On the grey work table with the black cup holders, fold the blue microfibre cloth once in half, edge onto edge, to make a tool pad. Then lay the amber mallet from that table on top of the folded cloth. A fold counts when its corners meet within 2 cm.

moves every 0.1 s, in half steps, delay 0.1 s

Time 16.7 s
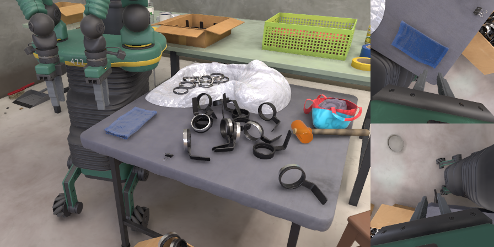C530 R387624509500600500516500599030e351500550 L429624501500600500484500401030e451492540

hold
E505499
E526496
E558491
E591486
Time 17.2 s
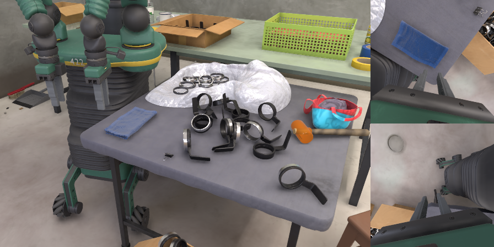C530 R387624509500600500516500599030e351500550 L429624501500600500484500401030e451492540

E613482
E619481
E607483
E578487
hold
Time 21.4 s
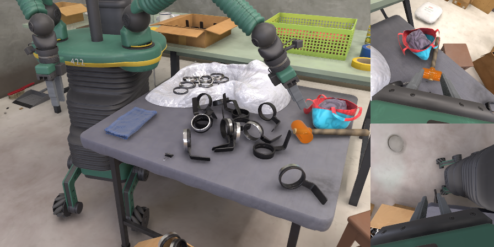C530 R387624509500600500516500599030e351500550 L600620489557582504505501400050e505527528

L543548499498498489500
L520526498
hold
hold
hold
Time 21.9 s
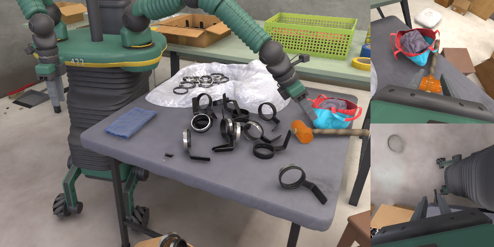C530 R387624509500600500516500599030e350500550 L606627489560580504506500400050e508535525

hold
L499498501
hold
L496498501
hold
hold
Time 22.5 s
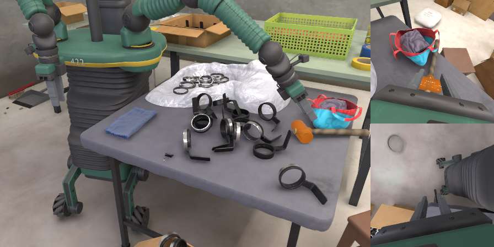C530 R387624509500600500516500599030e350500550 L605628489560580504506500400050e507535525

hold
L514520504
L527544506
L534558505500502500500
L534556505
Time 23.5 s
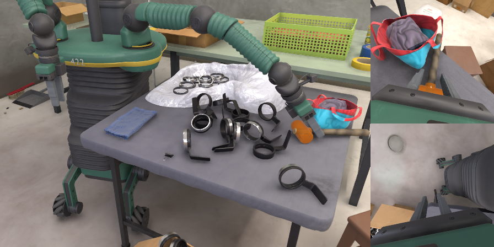C530 R387624509500600500516500599030e350500550 L617647490560580504505501400050e516560527

L503502500
L499496501
L497496503499500499460
L497496503499500499460
L497496503500500500460
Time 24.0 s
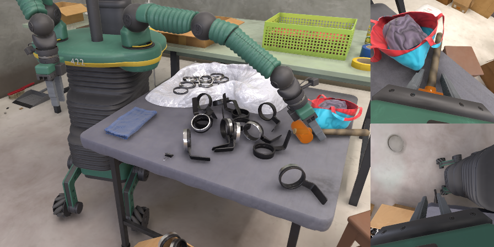C530 R387624509500600500516500599030e350500550 L618647490561579503505500400038e516561527

L497496500500500500469
L499496501
hold
hold
hold
L490476495500502500500
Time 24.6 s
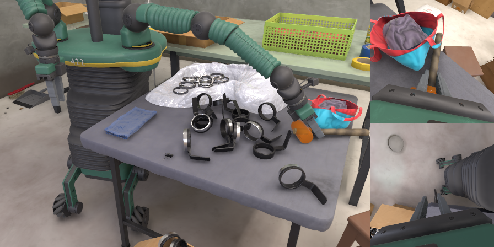C530 R387624509500600500516500599030e350500550 L618647490561579503505500400021e516561527

L484456488
L480442483500502500500
L474440483500502500500
L468432483500504500500
L460422479500504500500
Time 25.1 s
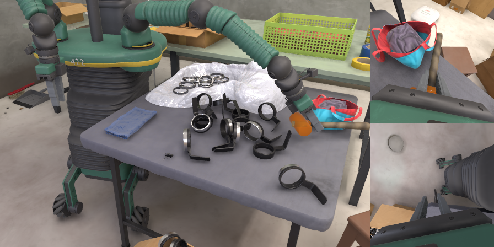C530 R387624509500600500516500599030e350500550 L612635485561579501502500400021e512546525

L453414478500504500500
L450412478500504500500
L457424482
L467442484500502500500
L482466492
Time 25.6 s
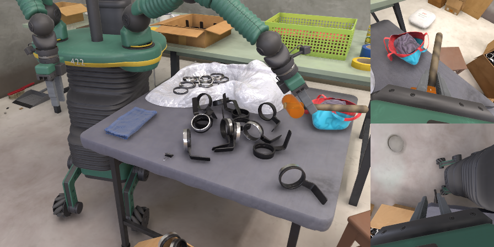C530 R387624509500600500516500599030e350500550 L601616479561579499499500400021e504529525

hold
hold
hold
hold
L497494503
L480494505500498500500
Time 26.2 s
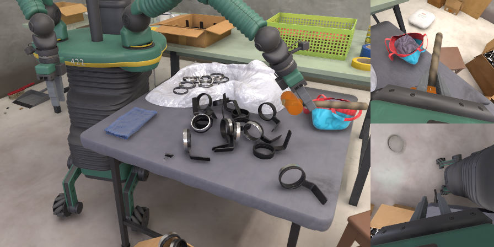C530 R387624509500600500516500599030e350500550 L600615479561579499499500400021e503528525

L453494510500492500500
L423492513500484500500
L400492517500480500500
L387494521501478501500
L383496522501476501500
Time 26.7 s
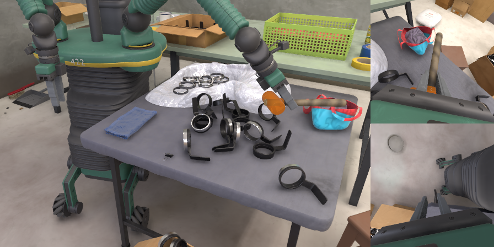C530 R387624509500600500516500599030e350500550 L580615482561579507512499401021e489518520

L384496521501476501500
L384496521501476501500
L384496521501476501500e444476497
L384496521500476500500e448480499
L384496521500476500500
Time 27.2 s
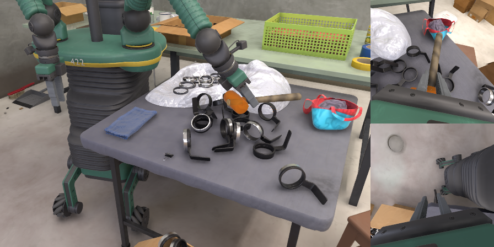C530 R387624509500600500516500599030e351500550 L550615487557579520533499406021e471510519

L381496521501476501500
L383496519501476501500
L383496519501476501500
L383496519501476501500
L381496521501476501500
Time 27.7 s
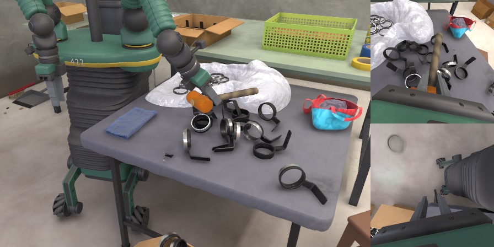C530 R387624509500600500516500599030e351500550 L519615491552580531553499415021e458506520

L383496522500476500500
L381496521500478500500
L381498521501478501500
L383500522501476501500
L384508524501476501500
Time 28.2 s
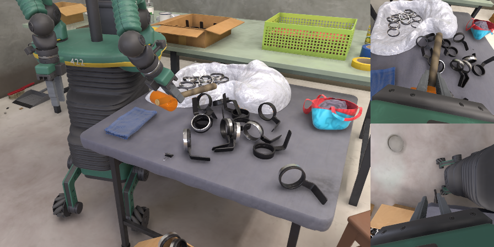C530 R387624509500600500516500599030e351500550 L489615496544580541569499428021e447504522

L388520531501476501500
L392534538501474501500
L400546544500474500500
L408554548500476500500
L414558551501478501500
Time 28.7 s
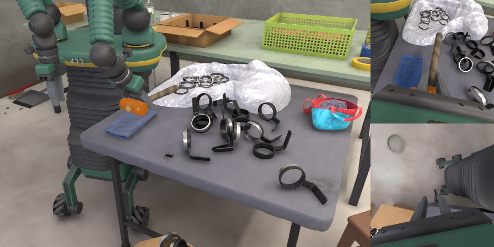C530 R387624509500600500516500599030e351500550 L462626506534579550583499445021e438509519

L423554545500480503500
L437544538499482501500
L457528527500488500500
L479510513
hold
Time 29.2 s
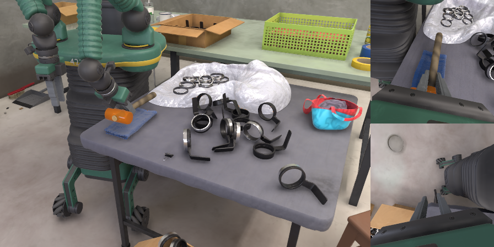C530 R387624509500600500516500599030e351500550 L448637514527579554590499456021e433514515

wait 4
L501494501
hold
hold
hold
L500512506
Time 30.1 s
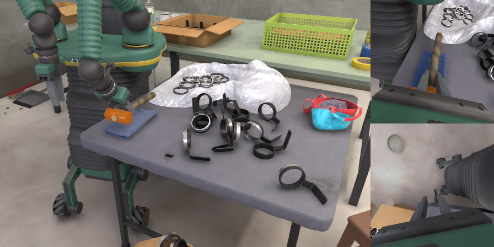C530 R387624509500600500516500599030e351500550 L448636514527579554590500456021e434514515

L499528511
L498530510
L498522507499500501500
L500516503
L500514503500500500525
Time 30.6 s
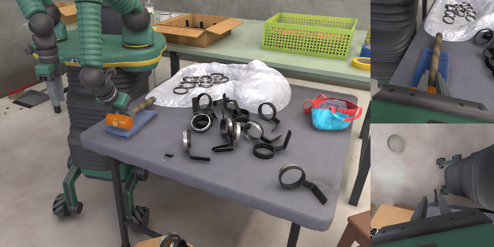C530 R387624509500600500516500599030e351500550 L448643516527580554590500456021e433518512

L499508501
hold
hold
hold
hold
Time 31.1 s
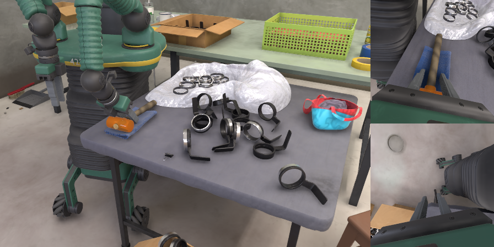C530 R387624509500600500516500599030e351500550 L448645516527579554590500456046e432520511

L496478493
L491456484
L488446478
L487446477
L483448469497500503500
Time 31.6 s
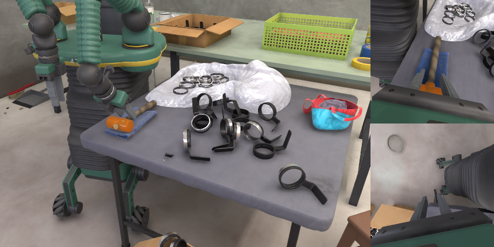C530 R387624509500600500516500599030e351500550 L446637512527580554590500456046e433514515

L480448459493500504500
L473446446490500504500
L467446436488500505500
L465446432487500506500
L468448435487500506500
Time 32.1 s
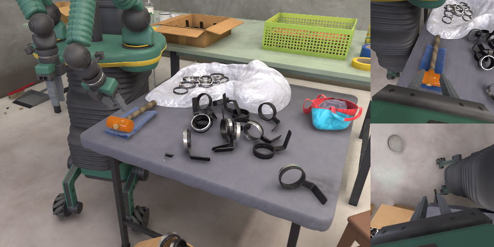C530 R387624509500600500516500599030e351500550 L439623498524585547590500456046e435509520

L472456445488500505500
L478466461491500505500
L488480478
hold
hold
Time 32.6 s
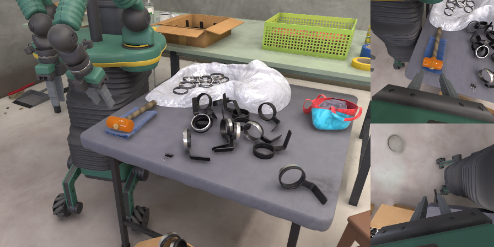C530 R387624509500600500516500599030e351500550 L434614487520589541590500456046e435508521

hold
hold
hold
hold
hold
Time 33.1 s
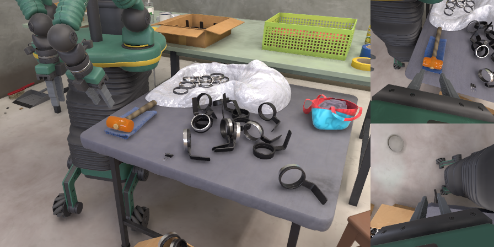C530 R387624509500600500516500599030e351500550 L434614487520589541590500456046e435508521

hold
hold
hold
hold
hold
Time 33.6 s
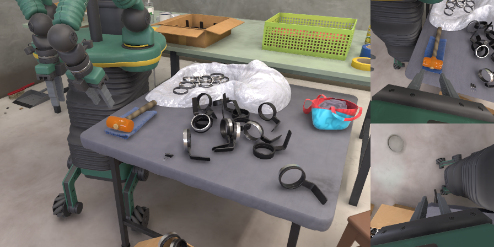C530 R387624509500600500516500599030e351500550 L434614487520589541590500456046e435508521

done
